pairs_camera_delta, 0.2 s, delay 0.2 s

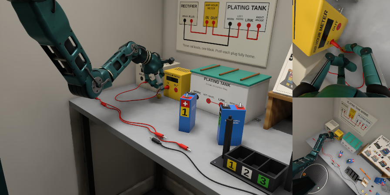R 66 -56 1182, 37 73 58, -69 63 -35, 30, tips 0 30 107, 17 10 152, -18 10 152. Base. Camera 437, 0 -94 -35

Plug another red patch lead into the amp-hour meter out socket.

position x=-24 y=+25 z=-104 rotation rx=-0.1 ry=+23.0 rz=+9.4 grip=-1 thumb thumb_x=+0 thumb_y=+0 thumb_z=+0 index index_x=+0 index_y=+0 index_z=+0 middle middle_x=+0 middle_y=+0 middle_z=-1 | base forward=+0 left=+0 turn_left=+0.0
